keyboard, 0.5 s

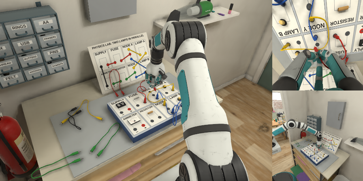R 109 682 886, 0 100 0, -85 0 53, 2, tips 0 -1 141, 9 1 146, 8 10 148, -1 13 147, -7 4 145. Base. Camera 811, 1 63 77, 100 -1 0

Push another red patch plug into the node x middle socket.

> x2 thumb 0 -3 2 index 6 -1 4 ring -4 2 3 little -4 0 3
